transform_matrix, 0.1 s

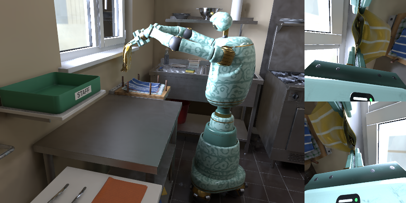R 755 -45 1262, 85 16 -50, 49 9 87, 3. L 754 58 1253, 85 -14 -50, -49 8 -87, 4. Base. Camera 162 1686 1413, 23 -91 -34, -97 -25 3
right matrix: -0.184 0.489 0.853 0.755 0.983 0.089 0.161 -0.045 0.003 0.868 -0.497 1.262; gripper: 0.003
left matrix: -0.164 -0.493 0.854 0.754 -0.986 0.080 -0.143 0.058 0.002 -0.866 -0.500 1.253; gripper: 0.004
base: 0.000 0.000 0.000

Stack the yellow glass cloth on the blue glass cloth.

right matrix: -0.184 0.490 0.852 0.755 0.983 0.090 0.161 -0.047 0.002 0.867 -0.498 1.251; gripper: 0.000
left matrix: -0.164 -0.494 0.854 0.754 -0.986 0.080 -0.143 0.056 0.002 -0.866 -0.500 1.243; gripper: 0.003
